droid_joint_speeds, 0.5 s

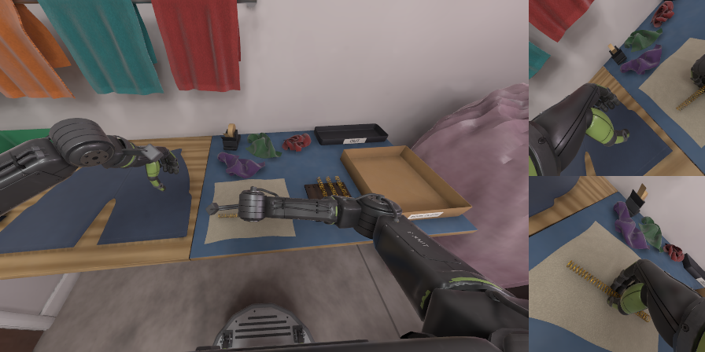R joints 59 14 -83 104 24 -90 82, 447 37 796, 0 1 -100, 100 6 0, 12, tips 15 30 125, 21 57 125, 4 57 125, -12 55 122, -28 53 109. L joints 77 68 -68 121 66 -74 43, 467 260 969, -1 0 -100, -98 18 1, 52, tips 15 -13 124, 21 -80 125, 4 -80 125, -12 -81 122, -27 -83 109. Torso joints 375. Base. Head -3 46. Camera 103 -2 1344, 69 -4 -72, -5 -100 0

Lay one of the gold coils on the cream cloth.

[0.00, 0.00, 0.00, 0.00, 0.00, 0.00, 0.00, 0.74, 0.000, -0.026, 0.003, 0.000, 0.026, 0.002, 0.000, 0.022, 0.002, 0.000, 0.022, 0.000, 0.002, 0.029, -0.001, 0.00, 0.00, 0.00, 0.00, 0.00, 0.00, 0.00, 0.46, 0.000, 0.000, 0.000, 0.000, 0.000, 0.000, 0.000, 0.000, 0.000, 0.000, 0.000, 0.000, 0.000, 0.000, 0.000, 0.000, 0.000, 0.000, 0.000, 0.00, 0.00]
